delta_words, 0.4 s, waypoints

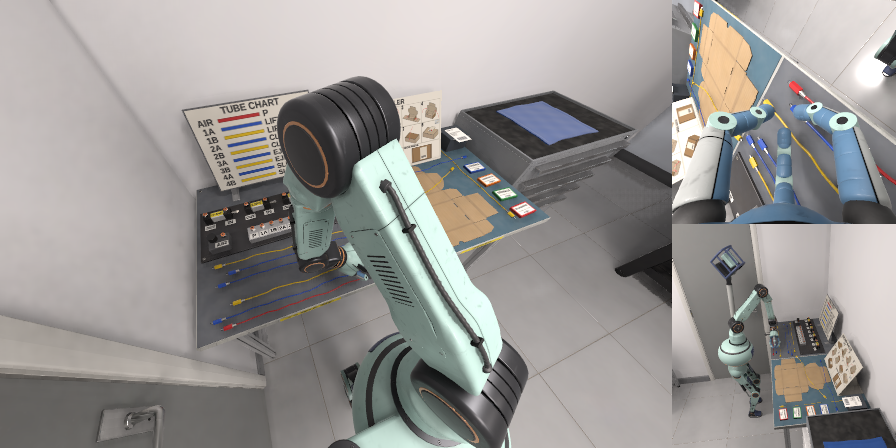R 113 647 336, 69 67 26, -63 74 -24, 26, tips 0 -21 147, 18 11 146, -18 11 146. Base. Head -20 53. Camera 709, 0 80 60, 100 0 0

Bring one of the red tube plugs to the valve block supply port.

R down 29 near 25 ccw 1 tipright 1 open 1t500500499i500500500m500500500
